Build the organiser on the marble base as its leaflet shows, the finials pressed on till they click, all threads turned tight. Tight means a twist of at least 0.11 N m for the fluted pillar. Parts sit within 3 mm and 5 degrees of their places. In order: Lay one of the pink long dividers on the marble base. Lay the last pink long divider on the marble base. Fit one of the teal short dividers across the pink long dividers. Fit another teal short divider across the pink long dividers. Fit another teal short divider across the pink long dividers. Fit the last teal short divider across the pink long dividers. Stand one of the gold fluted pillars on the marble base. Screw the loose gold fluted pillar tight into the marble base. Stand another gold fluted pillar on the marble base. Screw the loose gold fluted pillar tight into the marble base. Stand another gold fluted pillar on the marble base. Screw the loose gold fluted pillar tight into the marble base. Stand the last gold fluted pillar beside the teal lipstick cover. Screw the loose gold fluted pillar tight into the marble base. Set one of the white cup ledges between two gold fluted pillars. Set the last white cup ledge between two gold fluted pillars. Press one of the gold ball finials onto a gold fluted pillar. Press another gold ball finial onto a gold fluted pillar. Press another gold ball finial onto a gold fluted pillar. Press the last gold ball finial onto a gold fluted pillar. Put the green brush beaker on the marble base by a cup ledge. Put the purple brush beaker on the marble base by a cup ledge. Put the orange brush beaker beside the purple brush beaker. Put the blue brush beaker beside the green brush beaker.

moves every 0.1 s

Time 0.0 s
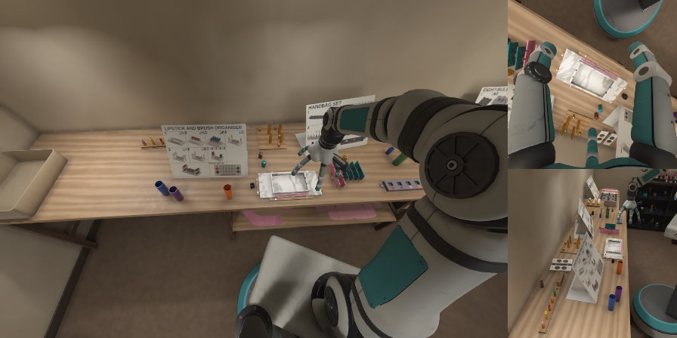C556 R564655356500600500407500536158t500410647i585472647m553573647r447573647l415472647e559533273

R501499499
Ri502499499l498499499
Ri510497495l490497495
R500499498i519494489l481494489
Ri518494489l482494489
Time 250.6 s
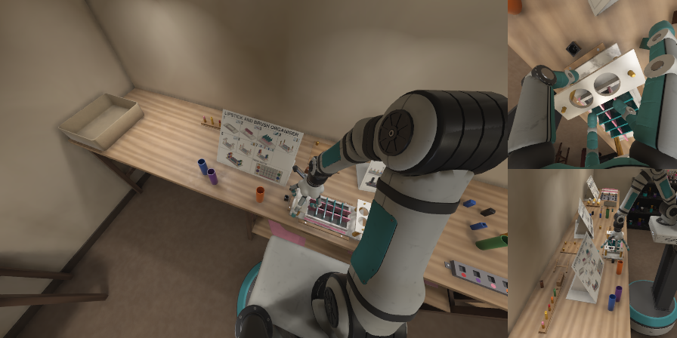C556 R561694342500600501595500469074t500453646i607465634m527536646r474535646l397467637e559542291

R500472499i504499497l492497494
R501475499
R501481499i501500499
R501490499l499500499
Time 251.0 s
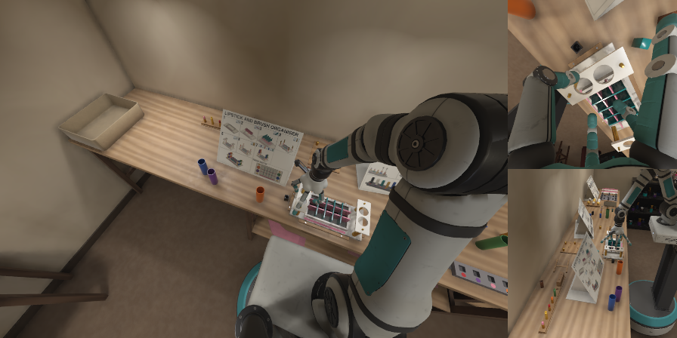C556 R561683342500600501595500469074t500455646i612464630m527536646r473536646l388463630e558537283

hold
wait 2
R500499499
hold
hold
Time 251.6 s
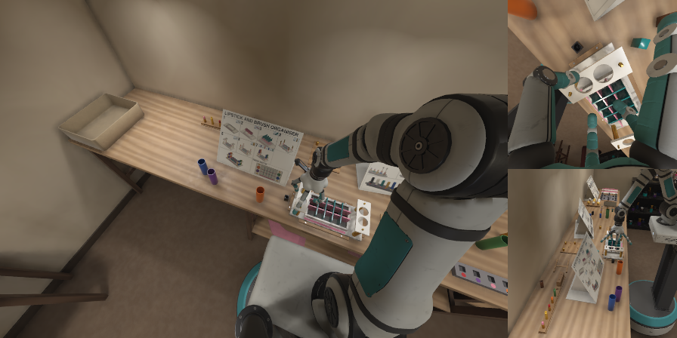C556 R561682343500600501595500469074t500455646i613464629m527536646r473536646l387463629e558537282

hold
Rr500500501
Rt500494502i497501503m503505502r497505502l503501503
Rt500480504i489503509m511516504r489516504l511504509
Rt500466502i480506514m519527502r481527502l520507514
Rt500464498i477507514m521529498r478530498l523507514
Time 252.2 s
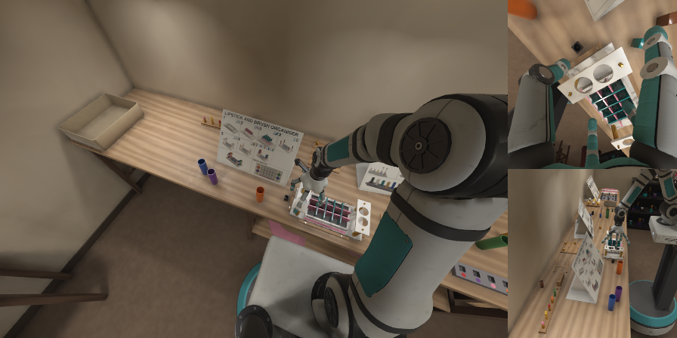C556 R561682343500600501595500469125t500428650i599468640m541556650r459557650l401468640e558537282

Ri483506509m516522496r484521496l517505509
Rt500488498r492511497
Rt500495499
hold
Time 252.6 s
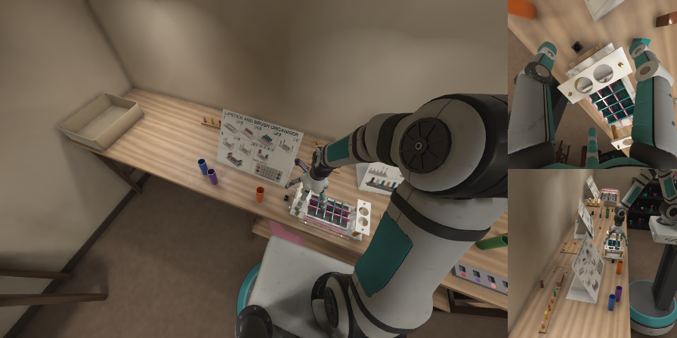C556 R561682343500600501595500469158t500410647i586472646m553573647r447573647l414472646e558537282

R501499499t500505500i497501501m499499500r501499500l503501501
R503499502t500509500i494502501m497496500r503496500l506502501
R506499505t500511500i492502500m495493500r505493500l508503500
R510498508t500509500i491503500m494492500r506492500l509503500
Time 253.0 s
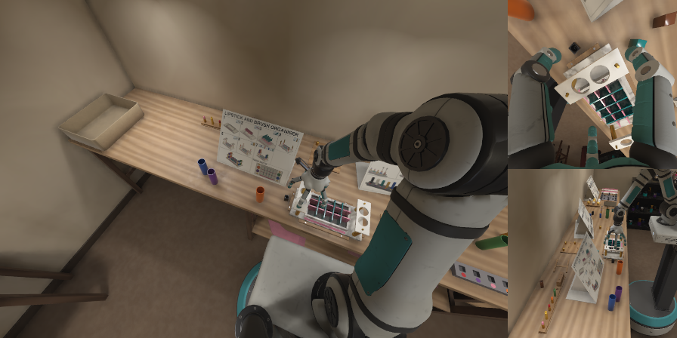C556 R562682344500600501595500469147t500420647i579475647m549567647r452567647l422474647e559537283

R513498511t500507500i490503500m494492500r506492500l509503500
R516497516t500505500i490503500m494492500r506492500l510503500
R519497519t500504500i490503500m494492500r506492500l510503500
R522497522t500505500i490503500m494491500r506491500l510503500
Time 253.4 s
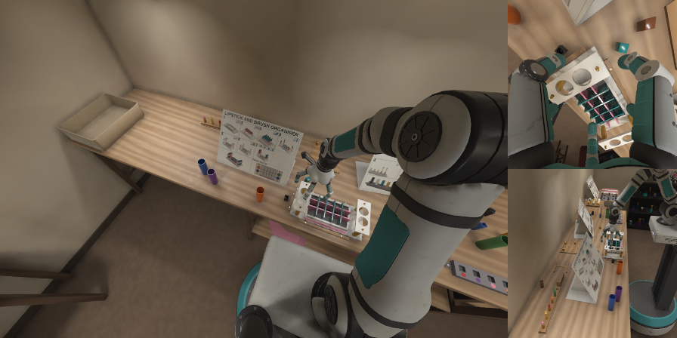C556 R569681352500600501595500469125t500427647i566478647m541557647r459557647l433478647e561539287

R524497524t500506500i490503500m493491500r506491500l510503500
R524496524t500507500i490503500m493491500r506491500l511504500
R524496524t500507500i489503500m493491500r507491500l511504500
R524496524t500508500i489504500m493491500r507491500l511504500
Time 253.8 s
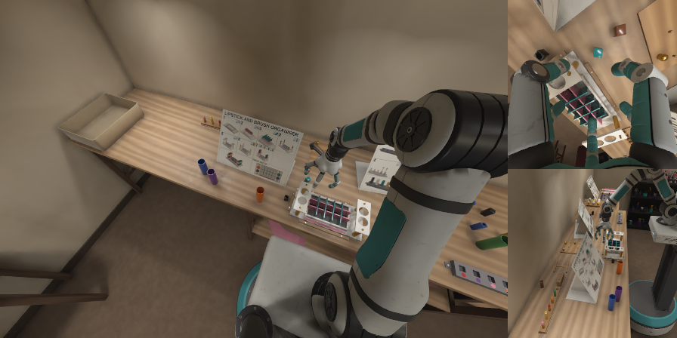C556 R580680363500600501595500469102t500436647i554482647m533546647r467546647l446483647e566543292

R523497524500500499500t500508500i489504500m493491500r507491500l510503500
R524497524t500509500i489504500m493490500r507491500l511503500
R524497524500500500500t500509500i489504500m493490500r507490500l511503500
R524496524t500509500i489504500m493490500r507490500l511504500
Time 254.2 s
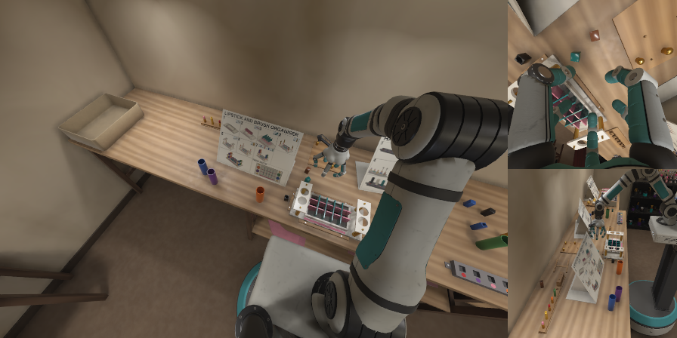C556 R590679374500600500595500469075t500447647i541487647m525534647r475535647l459486647e570548299

R524496524t500510500i489503500m493491500r507490500l511504500
R523496524t500510500i489503500m494491500r507491500l511504500
R524497523t500511499i489503499m494491499r507491499l511504499
R524497524t500511499i494502499m497495499r504495499l506502499
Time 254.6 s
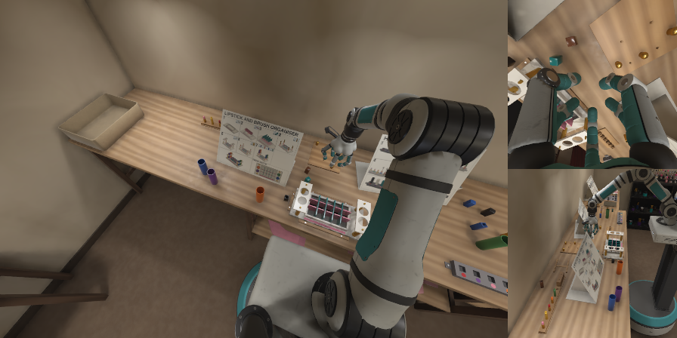C556 R598678384500600500595500469052t500458647i529490647m518525647r482525647l470490647e575555305

R524498524t500511500i494502500m497495500r503495500l506502500
R522500522500500500500t500511500i496502500m497496500r502496500l505501500
R520503520t500508500i499501500m499499500r500499500l502500500
R517506516t500507497i489504495m493491495r507491495l511503495
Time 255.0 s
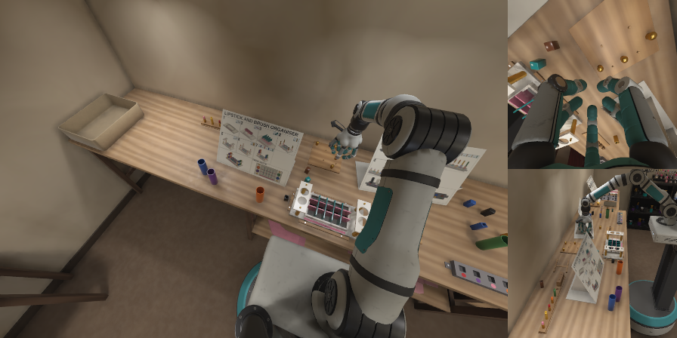C556 R609679395500600499595500469035t500473647i524492646m515520646r485520646l476492646e579563311

R513508512t500501500i499500500m499499500r501499500l501501500
R508509507t500501500
R504510503t500507498i493502497m496494497r504494497l507503497
R502508501t500500501i501499501m501502501r499502501l498499501
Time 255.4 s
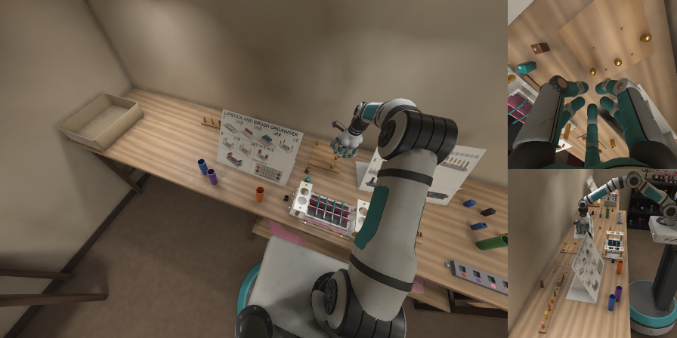C556 R612683398500600500595500469023t500478645i518494644m511515644r489515644l482495644e582569314

R501506500t500499500i499500500m500501500r500501500l500499500
Rt500498501i505498502m503504502r497504502l495498502
R500501498i503499501
hold
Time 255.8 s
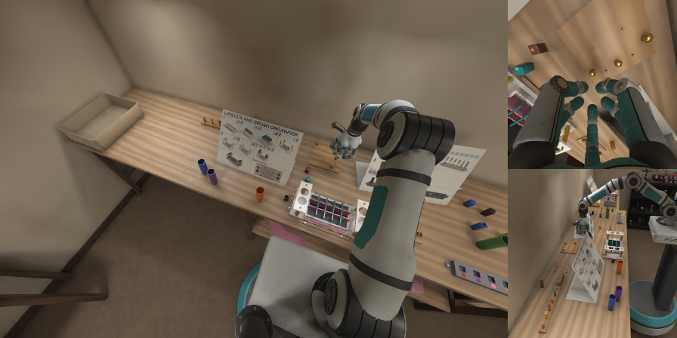C556 R612685398500600500595500469030t500476646i522493646m513519646r487519646l478493646e582570315

Rm501501501
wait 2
R500511499
R500525500
R500537500
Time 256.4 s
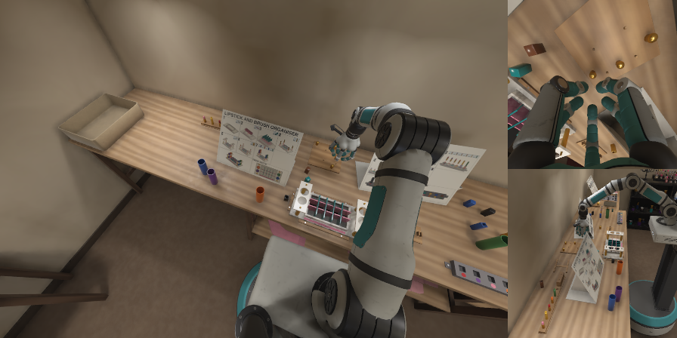C556 R612688398500600500595500469031t500476646i522493646m514519647r486519646l478493646e583573317

R500542501
R500539500
R500532499
R501524499
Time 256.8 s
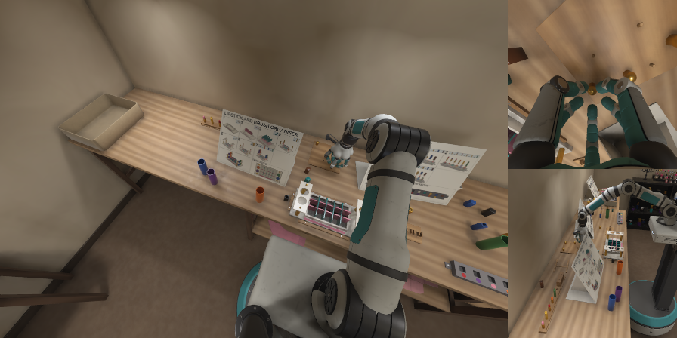C556 R611707399500600500595500469031t500476646i522493646m514519647r486519646l478493646e584583321

R500518498
R500510498
hold
hold
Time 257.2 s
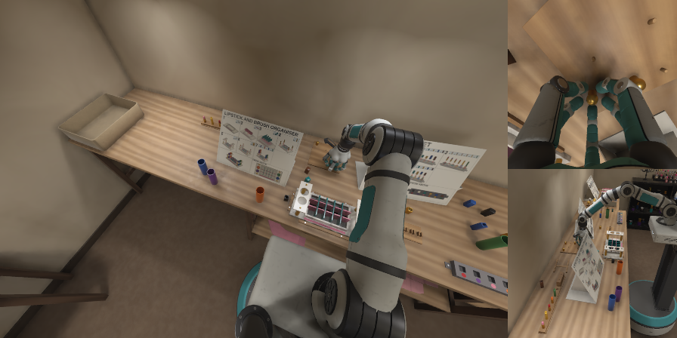C556 R611712399500600500595500469031t500476646i522493646m514519647r486519646l478493646e584587323

hold
Ri499501500m499498499r501499500l501500500
Rt500504500i496502500m497496499r502497500l504501500
Rm497496500
Rt500504500i495501500m497497500r503497500l504502500
Rt500504500i495501500m497497500r503497500l504502500
